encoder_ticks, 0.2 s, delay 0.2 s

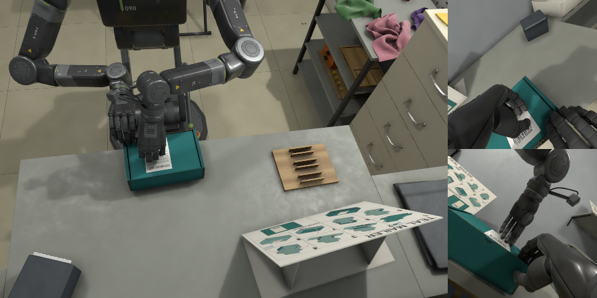R joints 33 34 -71 124 -45 -74 79, 467 -75 866, 75 3 -66, 66 5 75, 24, tips 15 27 124, 21 66 125, 4 67 125, -13 67 121, -27 69 109. L joints 81 14 -77 86 57 -82 65, 522 -31 890, -23 -7 -97, -97 12 22, 14, tips 15 -34 125, 22 -63 126, 4 -63 125, -12 -60 122, -27 -62 109. Torso joints 256. Base. Camera 1074 32 1800, -49 16 -86, 16 98 9
2423,2438,1235,3453,1535,1202,2951,24,15,27,124,21,66,125,4,67,125,-13,67,121,-27,69,109,2967,2212,1167,3029,2699,1111,2784,14,15,-34,125,22,-63,126,4,-63,125,-12,-60,122,-27,-62,109,256,0,0,2048

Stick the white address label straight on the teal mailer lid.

2422,2438,1235,3448,1542,1204,2955,21,15,28,124,22,65,125,4,62,124,-12,65,121,-27,69,109,2944,2230,1161,3130,2687,1072,2855,14,15,-34,125,21,-60,125,4,-65,129,-12,-60,122,-27,-62,109,255,0,0,2048
